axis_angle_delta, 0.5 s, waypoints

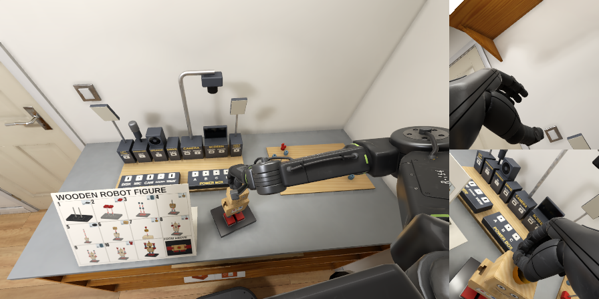R 421 -111 1080, -2 12 -99, 98 19 1, 0, tips 21 40 98, 19 44 103, 4 43 102, -8 34 48, -18 34 43. L 462 363 1429, 78 -19 -59, -62 -13 -77, 50, tips 13 -8 104, 17 -71 106, 3 -70 105, -11 -71 102, -23 -72 92. Base. Head -12 48. Camera 131 -15 1599, 65 -14 -74, -21 -98 0

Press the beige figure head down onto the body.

right position: -0.2 -0.1 -0.1; rotation: 0.18 0.87 -0.46 0.3; gripper: 0.1; thumb: -0.3 2.2 -1.2; index: -0.4 -1.8 -0.8; middle: -0.1 -1.4 -0.7; ring: 0.0 0.1 0.0; little: 0.0 0.0 0.0
left position: -0.1 -0.1 0.1; rotation: 0.73 -0.68 -0.05 0.1; thumb: 0.0 0.1 0.0; index: 0.0 0.0 0.0; middle: 0.0 -0.1 0.0; ring: 0.0 0.0 0.0; little: 0.0 0.0 0.0
base: 0.0 0.0 0.0
